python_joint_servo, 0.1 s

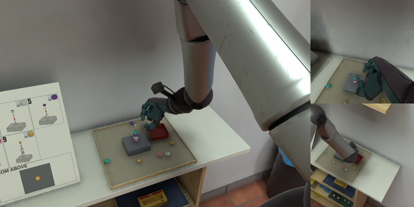R joints 7 63 -20 97 -58 -45 84, 608 -86 103, 15 50 -85, 96 -29 0, 14, tips 17 27 107, 17 67 108, 7 43 75, -10 40 66, -21 39 60. Torso joints 810. Camera 70 244 630, 67 -47 -57, -56 -83 2
arm.servo_j([0.125, 1.101, -0.345, 1.698, -1.012, -0.787, 1.463])
arm.gripper.move(0.014)
arm.move_thumb(0.017, 0.027, 0.107)
arm.move_index(0.017, 0.067, 0.108)
arm.move_middle(0.007, 0.043, 0.075)
arm.move_ring(-0.010, 0.040, 0.066)
arm.move_little(-0.021, 0.039, 0.060)
torso.move(0.810)

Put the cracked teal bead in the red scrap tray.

arm.servo_j([0.124, 1.094, -0.344, 1.693, -1.020, -0.786, 1.469])
arm.move_thumb(0.017, 0.026, 0.106)
arm.move_index(0.017, 0.068, 0.108)
